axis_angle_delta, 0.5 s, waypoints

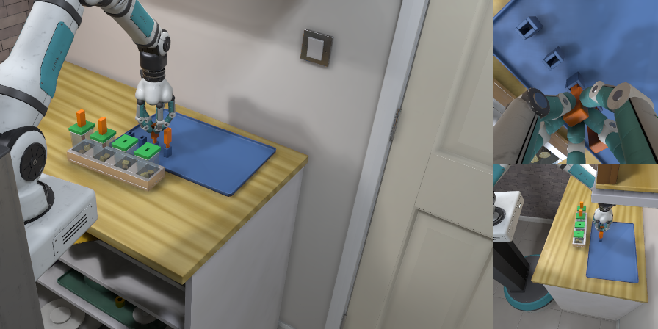R 648 37 89, 0 0 -100, -14 -99 0, 14, tips 0 -14 147, 19 -6 147, 9 13 147, -8 13 147, -18 -5 147. Base. Camera -540 -639 894, 79 26 -56, 36 -93 8

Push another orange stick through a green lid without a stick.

position: 0.0 0.0 0.7; gripper: 2.8; thumb: 0.0 3.1 -2.5; index: -4.1 1.2 -3.5; middle: -2.4 -3.3 -3.6; ring: 2.4 -3.4 -3.6; little: 4.0 1.2 -3.5
base: 0.0 0.0 0.0
